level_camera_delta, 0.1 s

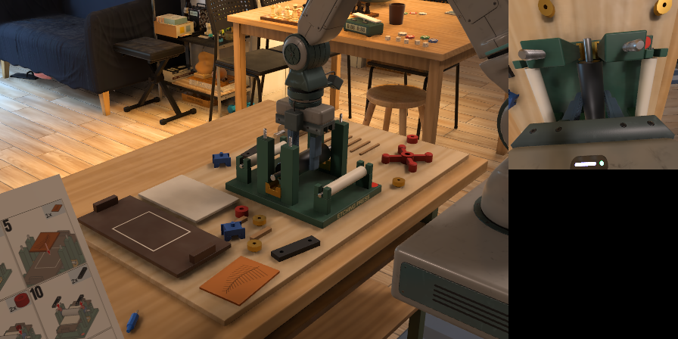R 92 534 1184, 0 100 -1, 75 0 -66, 40. Base. Camera 615, -1 42 91, 100 2 0

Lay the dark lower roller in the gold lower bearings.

R500501500500500500490 B500500500
